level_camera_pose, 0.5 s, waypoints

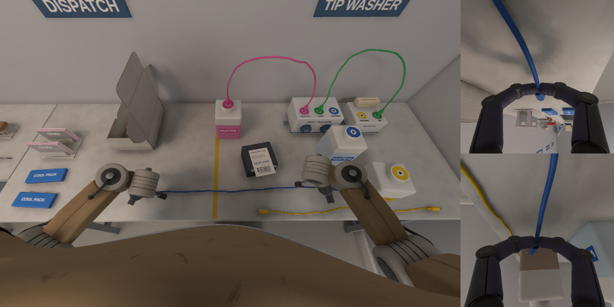R 362 629 214, 56 83 7, -1 -8 100, 0, tips 0 -10 129, 0 7 131. L -350 650 217, -50 83 22, -30 7 -95, 0, tips 0 9 129, 0 -7 130. Base. Head 6 60. Camera 1485, 0 87 50, 100 0 0
R591657304556583507499492600000t500500500i500500500 L413662304450583522470507405000t500500500i500500500 B500500500 E500500

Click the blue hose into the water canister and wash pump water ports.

R582630309539585536517455588001t500517487i500473478 L412656309496593536472534410001t500487491i500521484 E500499
